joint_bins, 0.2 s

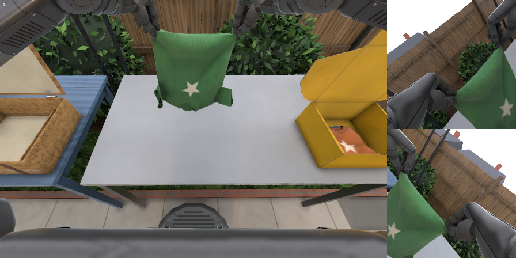R joints 116 49 -96 108 68 -52 50, 544 -128 431, 35 14 -93, 86 35 38, 0, tips 14 45 124, 21 53 126, 3 52 126, -13 47 122, -28 49 109. L joints 97 45 -71 108 61 -67 46, 543 112 432, 35 -14 -93, -86 34 -38, 0, tips 15 -43 125, 23 -54 127, 2 -50 126, -12 -47 122, -28 -49 109. Torso joints 331. Base. Head 0 54. Camera 72 -1 631, 57 0 -82, 0 -100 0

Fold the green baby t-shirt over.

124 120 129 117 125 132 127 0 128 128 128 128 128 128 128 128 128 128 128 128 128 128 128 125 129 128 118 129 135 119 0 128 128 128 128 128 128 128 128 128 128 128 128 128 128 128 128 128 128 128 128 128
